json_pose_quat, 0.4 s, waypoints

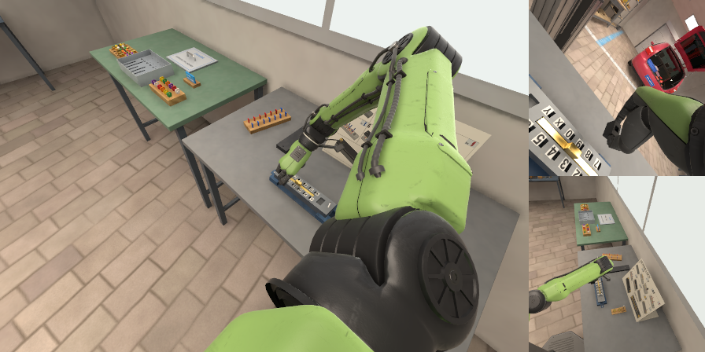R 373 -432 99, 30 7 -95, -10 99 4, 12, tips 15 28 124, 15 66 125, 6 45 63, -10 43 56. Base. Head -46 52. Camera 102 -56 690, 43 -44 -78, -72 -70 0
{"arm": {"position": [0.373, -0.432, 0.099], "rotation": [0.154, -0.047, 0.987, 0.029], "gripper": 0.012, "thumb": [0.015, 0.028, 0.124], "index": [0.015, 0.066, 0.125], "middle": [0.006, 0.045, 0.063], "ring": [-0.010, 0.043, 0.056]}, "base": [0.000, 0.000, 0.000], "head": [-0.799, 0.900]}

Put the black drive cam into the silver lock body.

{"arm": {"position": [0.370, -0.431, 0.101], "rotation": [0.157, -0.047, 0.986, 0.029], "gripper": 0.000, "thumb": [0.015, 0.044, 0.119], "index": [0.017, 0.050, 0.120], "middle": [0.007, 0.045, 0.063], "ring": [-0.010, 0.042, 0.056]}, "base": [-0.054, 0.004, -0.153]}
